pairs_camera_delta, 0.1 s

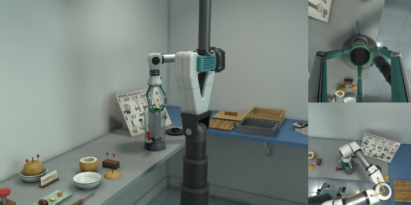R 3 41 2095, 0 98 21, 64 16 -75, 70, tips 0 -40 199, 36 21 200, -36 21 199. Base. Camera 716, 0 -98 -21

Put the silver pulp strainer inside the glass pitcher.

position x=+0 y=+7 z=+2 grip=-15 thumb thumb_x=+0 thumb_y=+11 thumb_z=-2 index index_x=-16 index_y=-8 index_z=-3 middle middle_x=+15 middle_y=-8 middle_z=-2 | base forward=+0 left=+0 turn_left=+0.0
